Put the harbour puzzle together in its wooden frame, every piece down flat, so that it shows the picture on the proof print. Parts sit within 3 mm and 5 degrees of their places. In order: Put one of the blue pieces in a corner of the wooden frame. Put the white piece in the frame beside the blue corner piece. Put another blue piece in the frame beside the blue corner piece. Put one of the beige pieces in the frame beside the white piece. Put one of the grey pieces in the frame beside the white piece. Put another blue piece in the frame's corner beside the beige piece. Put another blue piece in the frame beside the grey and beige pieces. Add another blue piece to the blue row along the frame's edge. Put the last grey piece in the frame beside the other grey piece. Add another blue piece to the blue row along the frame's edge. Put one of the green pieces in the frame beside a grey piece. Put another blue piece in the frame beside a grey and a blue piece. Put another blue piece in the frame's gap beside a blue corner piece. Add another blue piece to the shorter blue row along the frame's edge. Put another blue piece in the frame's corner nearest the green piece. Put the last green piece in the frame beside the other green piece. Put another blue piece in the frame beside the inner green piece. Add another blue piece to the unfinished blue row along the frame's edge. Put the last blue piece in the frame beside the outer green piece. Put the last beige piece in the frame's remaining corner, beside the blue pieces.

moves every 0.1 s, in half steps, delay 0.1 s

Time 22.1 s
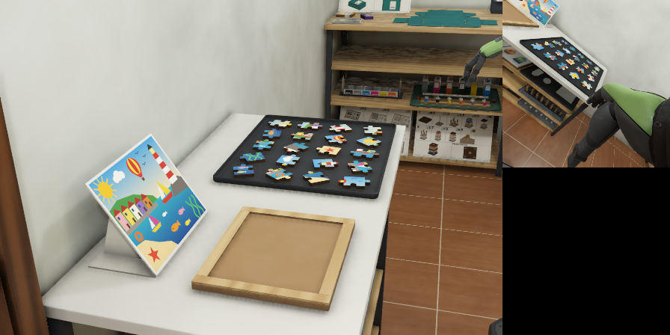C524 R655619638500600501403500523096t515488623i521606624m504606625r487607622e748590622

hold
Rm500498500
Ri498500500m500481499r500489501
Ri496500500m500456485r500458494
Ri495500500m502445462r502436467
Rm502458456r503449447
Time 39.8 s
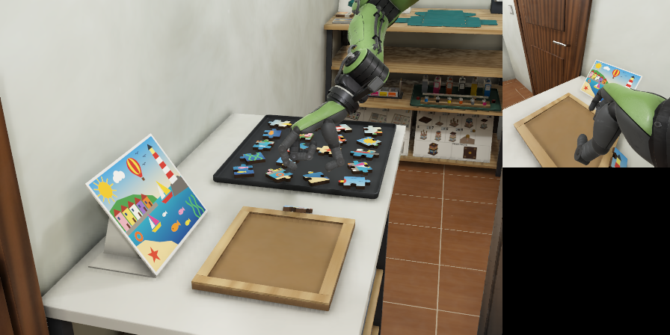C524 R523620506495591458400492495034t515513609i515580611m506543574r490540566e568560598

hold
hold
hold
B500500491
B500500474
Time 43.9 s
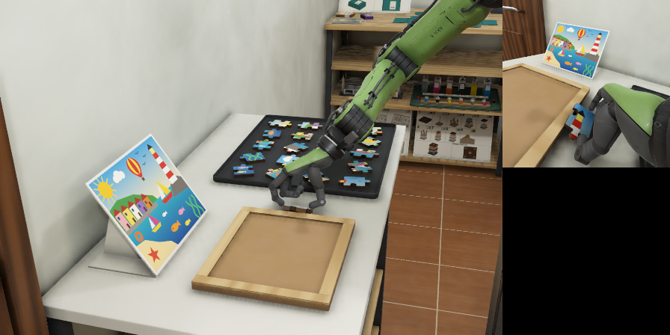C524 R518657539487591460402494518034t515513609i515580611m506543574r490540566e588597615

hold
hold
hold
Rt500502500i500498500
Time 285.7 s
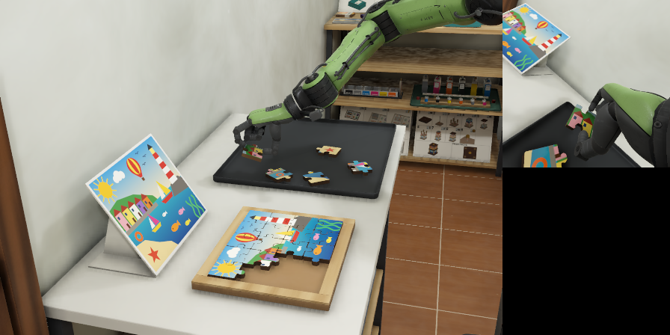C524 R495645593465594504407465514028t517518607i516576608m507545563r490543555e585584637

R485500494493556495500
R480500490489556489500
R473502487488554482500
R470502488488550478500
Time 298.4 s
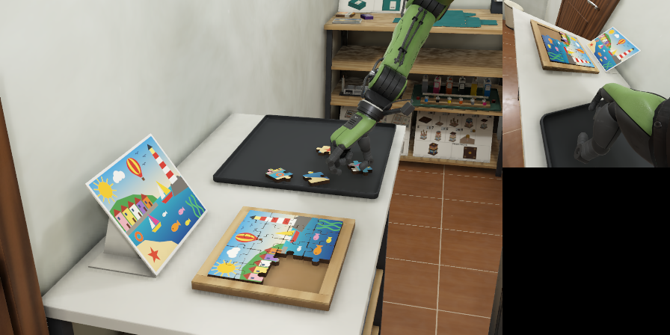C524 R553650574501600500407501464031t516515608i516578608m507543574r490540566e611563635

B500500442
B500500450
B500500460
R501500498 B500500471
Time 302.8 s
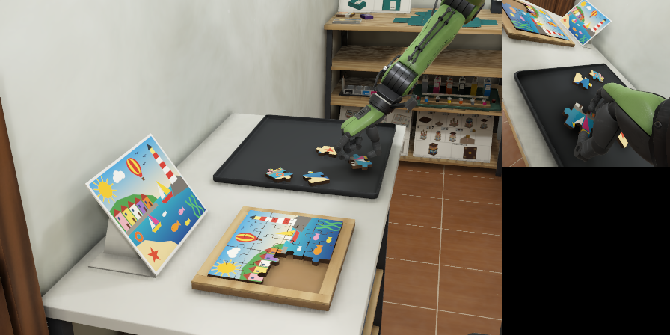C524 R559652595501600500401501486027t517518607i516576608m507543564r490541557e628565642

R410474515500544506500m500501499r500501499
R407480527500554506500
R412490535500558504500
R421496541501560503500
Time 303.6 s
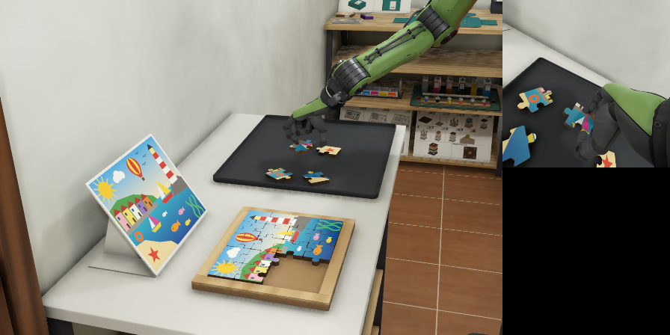C524 R525647609496600501423496563028t517518607i516576608m507544563r490542556e608579626

R466496540501554498500
R477494534503546497500
R485494526503536497500
R491496518503522499500
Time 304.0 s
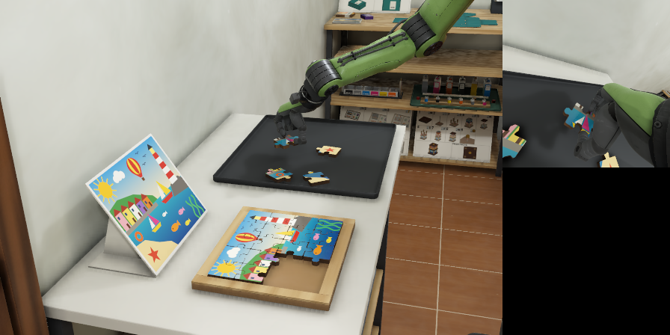C524 R519647616498600503449496586028t517518607i516576608m507544563r490542556e600581620

R496498509500510500500
Rt499509497m500501500r500501500
hold
R502498501
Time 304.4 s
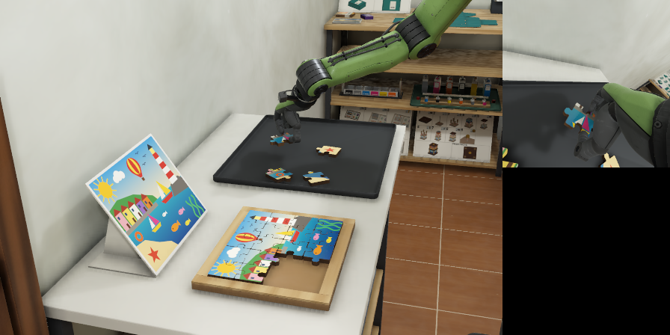C524 R518647618499600504459496591028t517518607i516576608m507545563r490543556e597582617

B500500502
B500500509
B500500521
R499498497 B500500533
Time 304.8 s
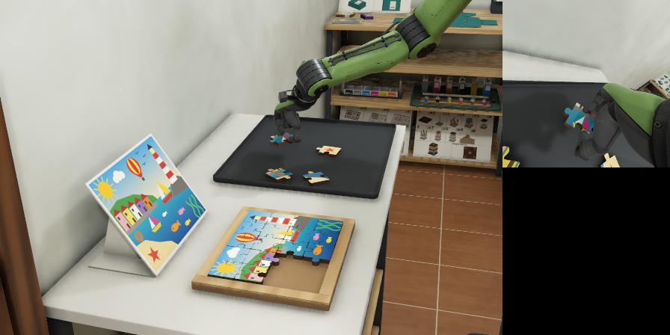C524 R517647616499600504457496590028t516518607i516577608m507545563r490543556e595582616

B500500543
B500500551
B500500559
R501500498 B500500566
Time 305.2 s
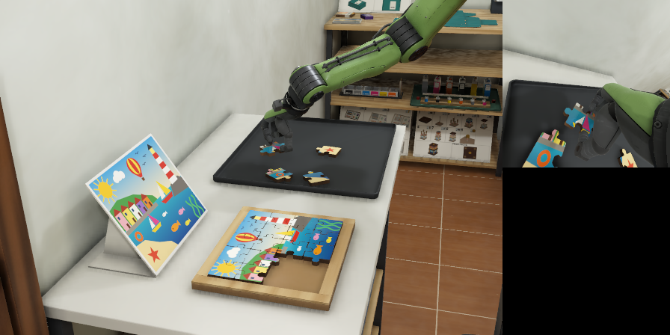C524 R509646598498600504447496585028t516518607i516577608m507545563r490543556e588582608

B500500572
B500500575
B500500578
R500498500500498500500 B500500578
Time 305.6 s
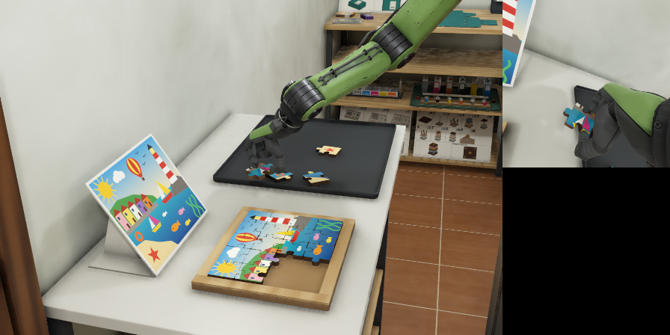C524 R501647559498600503428496569028t516518607i516577608m507545563r490543556e574582585

B500500577
B500500575
B500500571
B500500565
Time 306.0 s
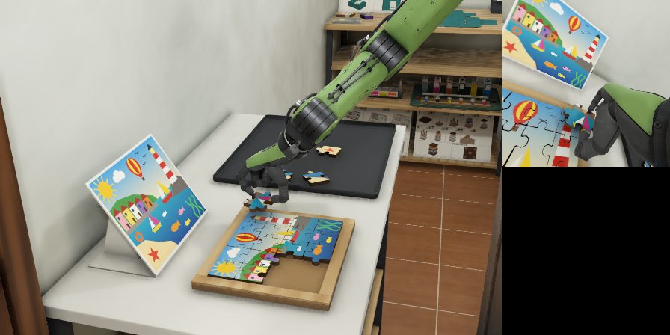C524 R501646525497600503415496552028t516518607i516577608m507545563r490543556e568582569

B500500558
B500500550
B500500540
B500500530
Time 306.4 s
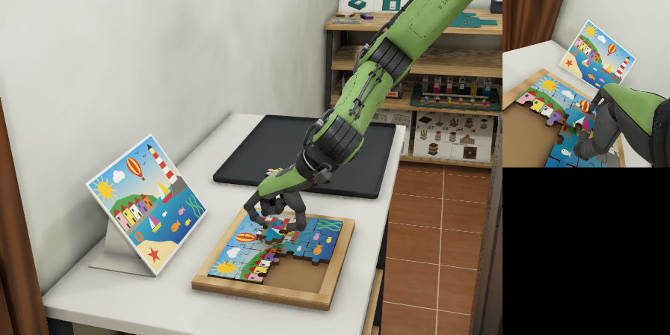C524 R507646496497600502407496536028t516518607i516577608m507545563r490543556e565582552

R499500502 B500500520
R499500502500502500500 B500500510
R500500504
hold
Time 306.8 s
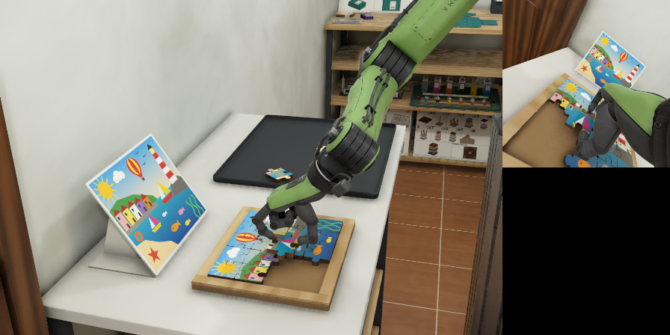C524 R510646486496600502405496530028t516518607i516577608m507545563r490543556e564582545

R500500500
hold
hold
R505514493494496500500
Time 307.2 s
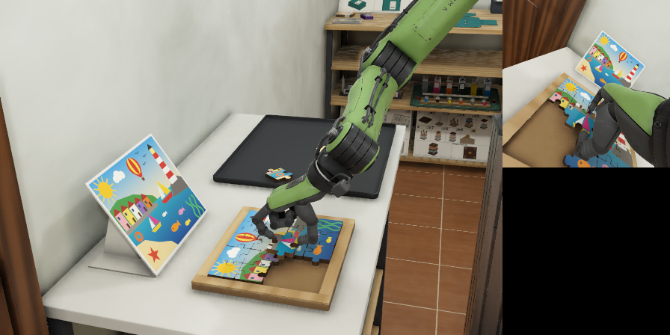C524 R510646487496600502405496531028t516518607i516577608m507545563r490543556e564582545

R507526488490492498500
R505524493493494497500
R501516498
R500512500
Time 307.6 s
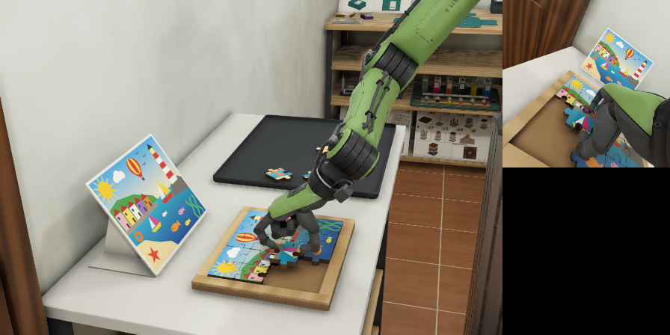C524 R511651485498600497404499527028t516518607i516577608m507545563r490543556e566583545

R501508498
R501506498
R500504500500500500500
R500504500
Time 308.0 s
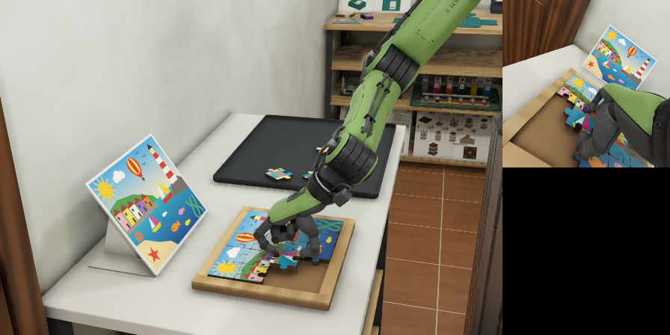C524 R511653485498600497404499527028t516518607i516577608m507545563r490543556e566583545

R500504500
R500504500500498500500
R502504501
R502504501
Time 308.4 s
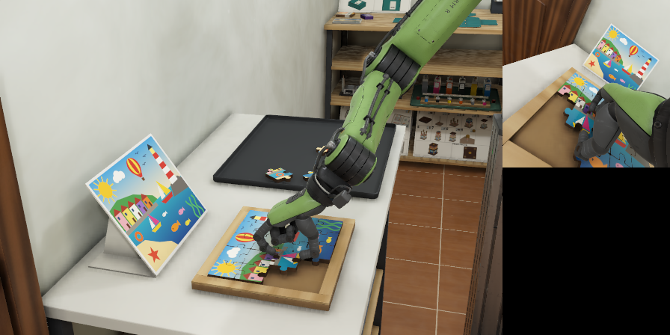C524 R511654485499600497403500526028t516518607i516577608m507545563r490543556e567583545

hold
R500502500
hold
hold
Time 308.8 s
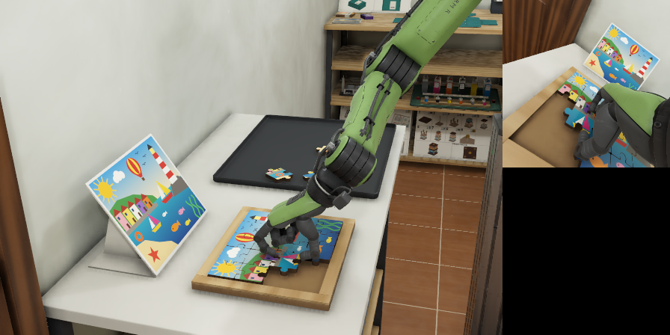C524 R511654485499600496403500526028t516518607i516577608m507545563r490543556e567583545

hold
hold
R500498500500500500500
R501498498
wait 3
Rt500504499i501495499
Rt500499500i500499500
Rt500498500i500502500
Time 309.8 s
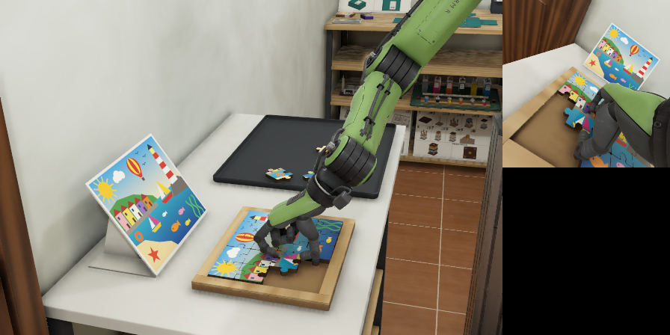C524 R511654485499600496403500526028t516518607i516576608m507545563r490543556e567583545

Rt499498501
Rt500498501m500500501r500499501
Rm500499505r500498505
Rt500499500m500500506r500499505
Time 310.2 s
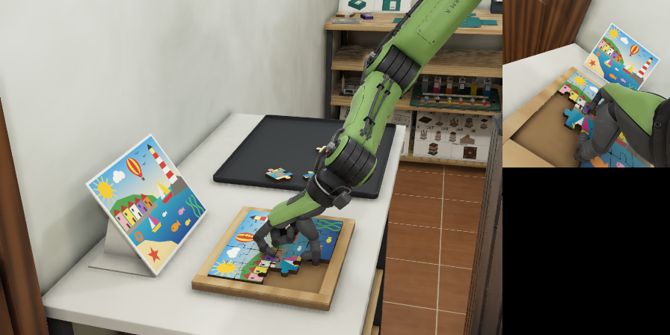C524 R511654485499600496403500526031t516516608i516578608m507545563r490543557e567583545

Rm500500506r500499505
Rm500500506r500499505
Rm500499505r500499504
Rr500499503
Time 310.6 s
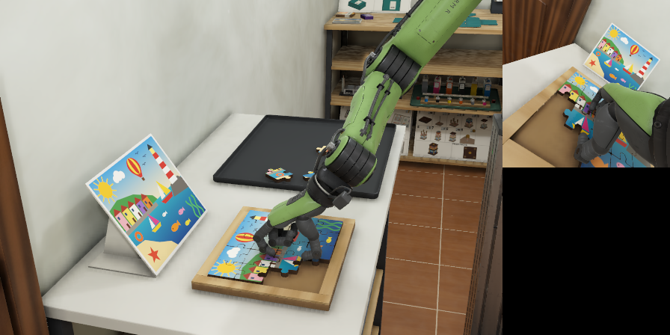C524 R511654485499600496403500526032t516515608i516578608m507544572r490541564e567583545

R500494500
R501482498501500503500r500500501
R497476501500494504500
R491478507499482508500
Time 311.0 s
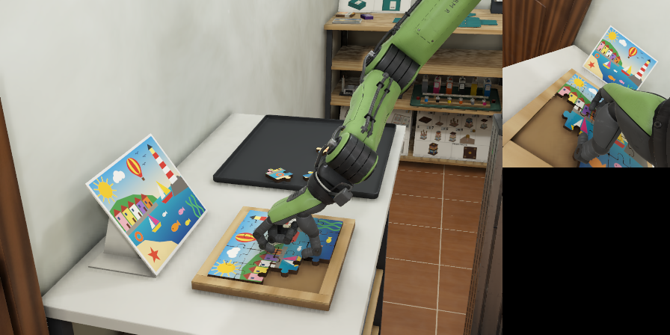C524 R511651485497600497403498524031t516515608i516578608m507544574r490540566e566582546

R490484515498468510500m500500501
R496492526500458511500
R505498535501454509500
R515500536502450505500
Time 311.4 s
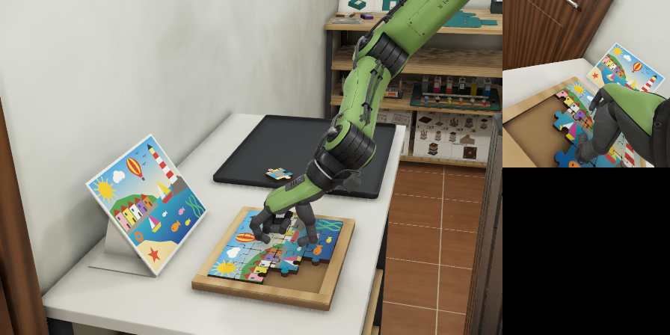C524 R510649490491599495401491495031t516515608i516578608m507544574r490540566e562576560

R526500537503448503500
R534500538504448500500
R542502541505448498500
R551502545509448495500
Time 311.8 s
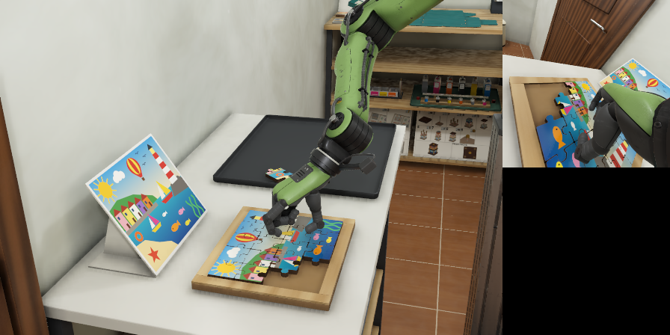C524 R515649497492600495408491461031t516515608i516578608m507544574r490540566e558567570

R555502544509450493500
R556504542508456490500
R550504537508464490500
R538502533506472491500
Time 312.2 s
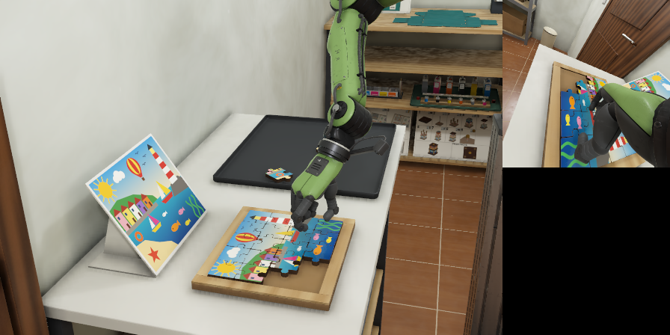C524 R528650507499600501430500429031t516515608i516578608m507544574r490540566e553551579

R525502523505482493500
R513500512
R503498503501498498500
hold
